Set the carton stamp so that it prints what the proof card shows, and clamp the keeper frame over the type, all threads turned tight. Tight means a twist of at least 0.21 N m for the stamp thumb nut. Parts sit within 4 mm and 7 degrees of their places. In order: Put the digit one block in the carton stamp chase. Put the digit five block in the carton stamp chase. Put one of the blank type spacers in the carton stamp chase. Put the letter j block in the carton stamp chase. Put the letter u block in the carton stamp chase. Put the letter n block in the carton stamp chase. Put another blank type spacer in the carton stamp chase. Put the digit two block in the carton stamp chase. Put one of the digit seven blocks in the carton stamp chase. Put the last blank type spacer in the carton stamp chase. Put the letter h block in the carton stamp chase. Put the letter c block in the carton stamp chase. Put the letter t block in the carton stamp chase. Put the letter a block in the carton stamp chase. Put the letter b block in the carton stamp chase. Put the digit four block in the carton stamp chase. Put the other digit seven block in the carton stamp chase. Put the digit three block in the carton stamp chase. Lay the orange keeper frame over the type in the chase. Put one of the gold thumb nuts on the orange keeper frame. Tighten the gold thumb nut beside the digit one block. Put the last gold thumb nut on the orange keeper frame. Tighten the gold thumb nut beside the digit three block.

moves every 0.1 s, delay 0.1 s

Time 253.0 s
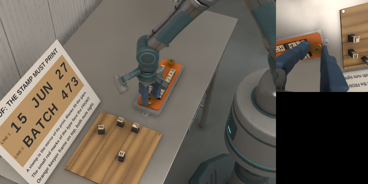C549 R508771472500600500434500425036e570633468

R509499497500442500500
R509499499500443500500
R509499501500443500500
R509499503500442499500
R508499505500442499500
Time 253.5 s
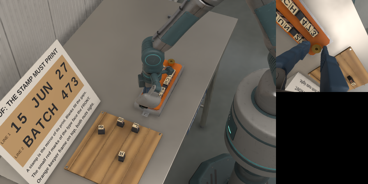C549 R512771471499600500526500403036e572632468

R507499506500442500500
R506499507500442500500
R504499508500442500500
R502499508501442500500
R500499508501442500500
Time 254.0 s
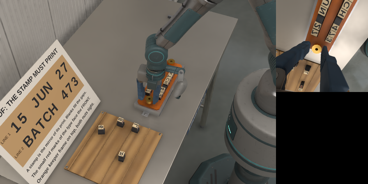C549 R515771474500600499598500479036e573631470

R499499507500444500496
R498499505500457500500
R498500503501472500500
R499503501501486500500
R500505500
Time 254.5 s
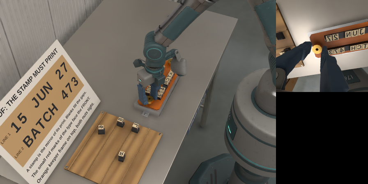C549 R514772477500600500577500564032e572632471

R500504499
R500501499500500501483
hold
hold
hold
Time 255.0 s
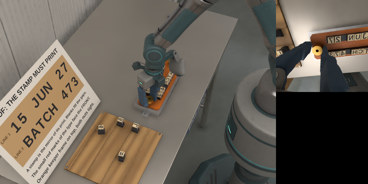C549 R514774477500600500576500565031e571633471

hold
hold
R501499500500502500500
R502499499500512500500
R502499498499524500500
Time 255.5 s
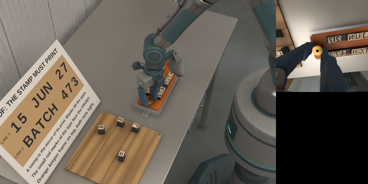C549 R514774477500600500578500563027e571633471

R503499496499539500500
R502499494500551500500
R501499493499556500500
R500499493499557501500
R498499494499557501500
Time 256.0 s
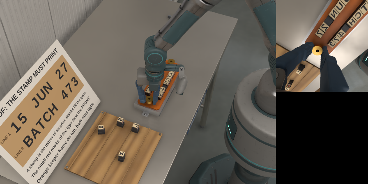C549 R514774474500600500598500482027e571633470

R497499494499557501500
R496499495499557501500
R495499496499557501500
R494499498499557501500
R494499499500558501500
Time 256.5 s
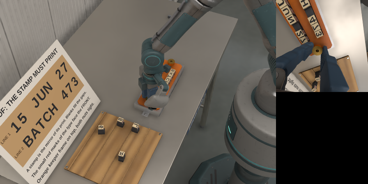C549 R512774471501600500531500405027e570633469

R494499500500558501500
R494499502500557501500
R495499503500557501500
R496499504500557501500
R497499505500557501500
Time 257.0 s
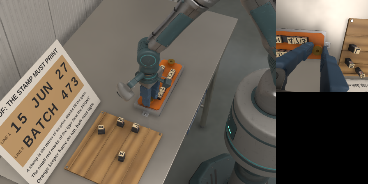C549 R509774472500600500430500429027e568634469

R498499506500557501500
R499499507500557500500
R501499507500557500500
R502499507500557500500
R504499506500557500500
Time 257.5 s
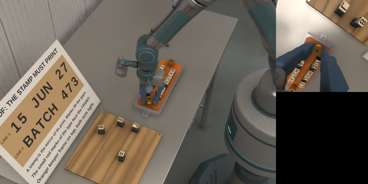C549 R508774476500600499404500529027e568635471

R505499505501557500500
R506499504500555499500
R505499503500545499500
R504499502500532499500
R503499501500517500500
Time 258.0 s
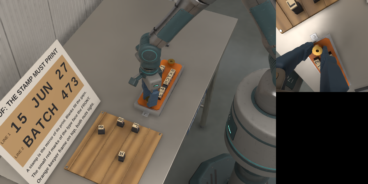C549 R510774478499600500468500595027e569634472

hold
hold
R501499500500500500510
R501499500500500500504
R501498500
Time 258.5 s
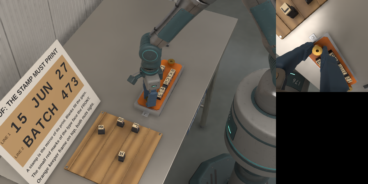C549 R510774478499600500477500597031e569634472

R501494500
R500490501500498500500
R499492501500490500505
R498497501500479500500
R496499499500464500500
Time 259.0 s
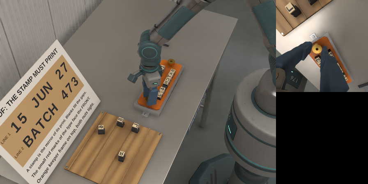C549 R510771478499600500467500594031e571633472

R495499496500451500500
R495499494500444500500
R497499493500443500500
R499499492500444501500
R500499492500444501500
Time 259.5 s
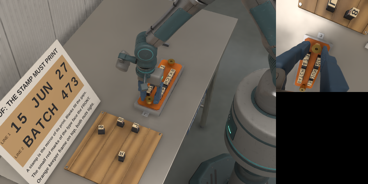C549 R507771476500600500404500527036e569634471

R501499492500443500500
R503499492500443500500
R505499493500444501500
R507498494500444501500
R508498495500443500500
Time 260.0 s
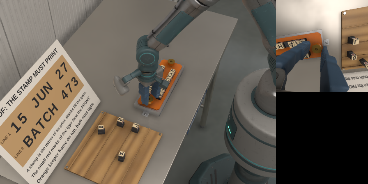C549 R508771472500600500430500429036e569634469

R508499497500443500500
R508499499500444500500
R509499500500444500500
R509499502500444500500
R509499504500443500500
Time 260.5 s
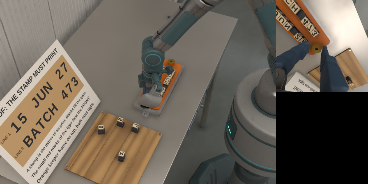C549 R513771471499600500539500408036e572632468

R507499505500443500500
R506499506501444500500
R504499507501444500500
R503499508501443500500
R501499509500443500500
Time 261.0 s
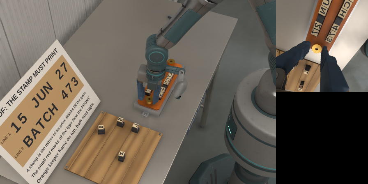C549 R515771474499600500598501480036e573631469

R500498508500444500500
R498499507501444500500
R497499506501446500496
R496499504501457500500
R497500502501471500500
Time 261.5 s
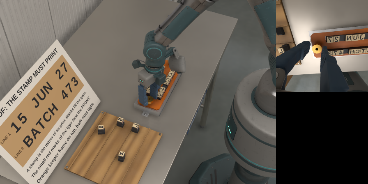C549 R514771478500600499568501574035e573632472

R499504500500486500500
R500506499
R501504499
R501501499500500501483
hold
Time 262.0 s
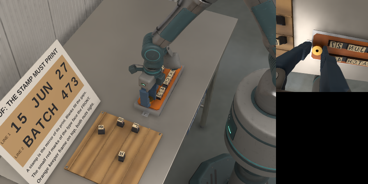C549 R513774478500600499553500585028e570633472

hold
R501499500500500500500
R501499500500502500500
R502499499500512500500
R503499498500524500500
R504499497500539500500
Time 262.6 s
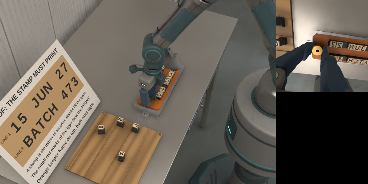C549 R513774477500600500563500578027e571633471

R504499495500550500500
R503499494499555500500
R502499494499556500500
R501499493499556500500
R499499494499555500500
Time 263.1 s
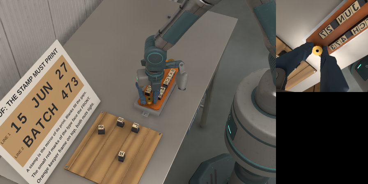C549 R514774475500600501600500504027e571633470

R498499494499555500500
R497499495499556501500
R496499496499556501500
R495499497499556501500
R494499498499556501500
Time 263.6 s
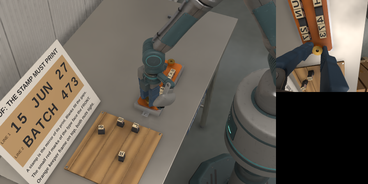C549 R512774472501600500543500410027e570633469

R494499499500556501500
R494499501500556501500
R494499502500555501500
R495499504500555501500
R496499505500556501500
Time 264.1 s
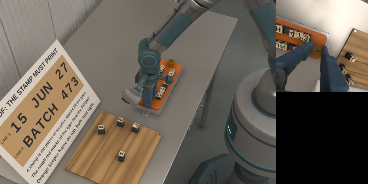C549 R509774472501600500451500413027e568634469

R497499506500556501500
R498499506500556501500
R500499506500556500500
R501499507500555500500
R502499506500555500500
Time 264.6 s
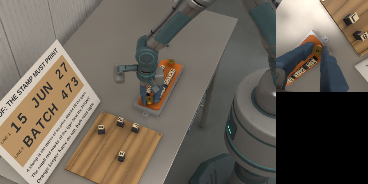C549 R508774475500600499401500510027e568635471

R504499506500556500500
R505499505500556500500
R506499504500554499500
R505499503500544499500
R504499502500531499500
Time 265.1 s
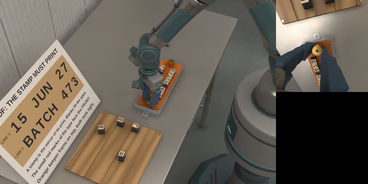C549 R509774478499600500450500586027e568634472

R503499501500517499500
hold
hold
hold
R501499500500500500510
R501499500500500500504
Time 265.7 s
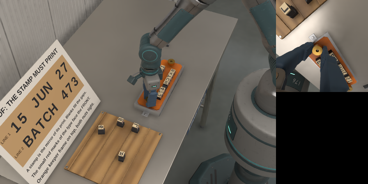C549 R510774478500600500477500597027e569634472

R501496500
R501491500
R500490501500494500504
R498494502500485500500
R496498500500472500500
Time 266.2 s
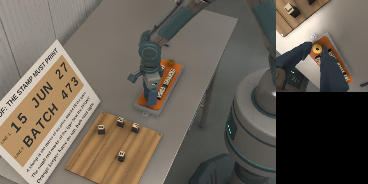C549 R510771479500600500467500594035e570633472

R495500497500456500500
R495499495500446500500
R496499494500444500500
R498499492500444501500
R500499492500443501500
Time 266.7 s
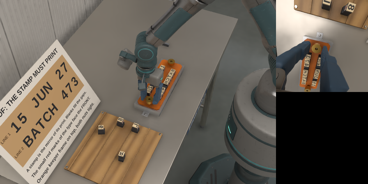C549 R507771476500600500407500538035e569634471

R501498492500443500500
R502499492500444500500
R504499492500444500500
R506499493500443500500
R507499495500443500500
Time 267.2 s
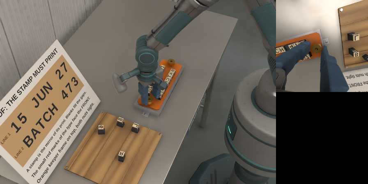C549 R508771472500600500423500436035e569634469

R508499496499444500500
R509498498499444500500
R509498500500444500500
R508499501500444500500
R508500502500443500500
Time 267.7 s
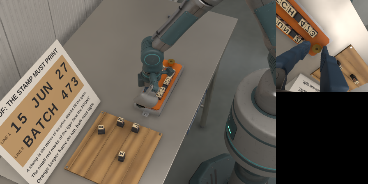C549 R512771471500600500529500404035e572632468

R508499505500443500500
R507498506500444500500
R506499507500444500500
R504499508501443500500
R502499508501443500500
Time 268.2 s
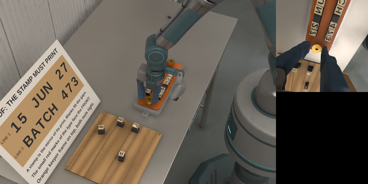C549 R515771474500600500598500480035e573631470

R500499508500444500500
R499499508500444500500
R497499507501443500500
R497499505501451500496
R497499502500465500500
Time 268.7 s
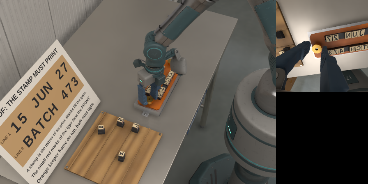C549 R514771478500600500573500568035e573632471

R498502500500479501500
R499506500
R500507500
R500503499500500500500
R501500499500500500483
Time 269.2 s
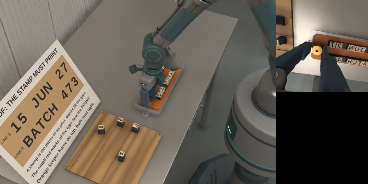C549 R513774478500600500553501585031e570633472

hold
hold
hold
R502499499500506500500
R503499499500517500500
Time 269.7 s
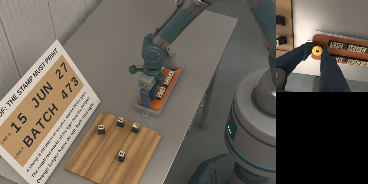C549 R513774478500600500556500583027e570633472

R504499497500532500500
R504499495500545500500
R504499494500553500500
R503499493499556500500
R501499493499556500500
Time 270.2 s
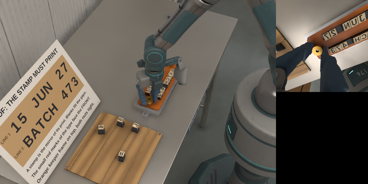C549 R514774476500600501597500524027e571633471

R500499493499555500500
R498499493499555501500
R497499494499556501500
R496499495499556501500
R495499496499556501500
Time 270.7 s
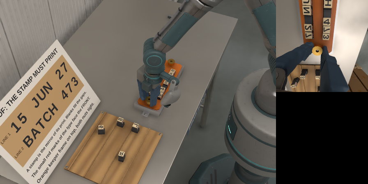C549 R513774472501600500569500428027e570633469

R494499497499556501500
R494499498499556501500
R494499500500555501500
R494499501500555501500
R494499503500556501500
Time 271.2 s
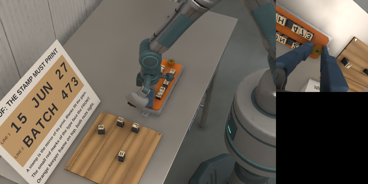C549 R510774471501600500471500404027e568634469

R495499504500556501500
R496499505500556501500
R497499506500555501500
R499499507500555501500
R500499507500556500500
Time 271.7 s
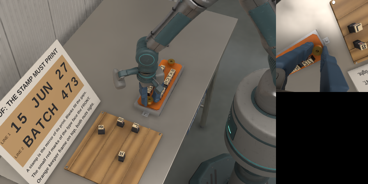C549 R508774474500600499402500478027e567635470

R502499507500556500500
R503499507500556500500
R504499506500555500500
R505499505500555499500
R506499504500549499500
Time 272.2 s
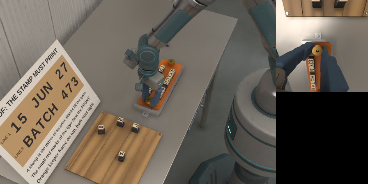C549 R509774477499600499433500574027e568635472

R505499503500538499500
R504499501500524499500
R502499501500511499500
hold
hold
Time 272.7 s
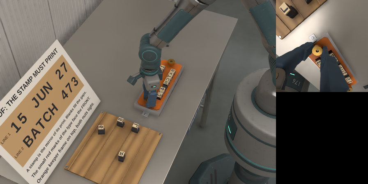C549 R510774478500600500477500597027e569634472

R501499500500499500510
R501499500500499500504
R501498500
R501493500
R501488501500499500505
R500491501500491500500
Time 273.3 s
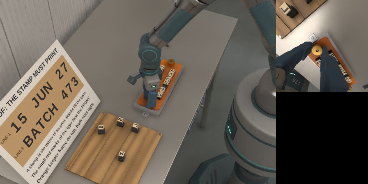C549 R510773478500600500477500597031e569634472

R498496501500479500500
R495499499500463500500
R495499496500449500500
R496499494500443500500
R497499493500443501500
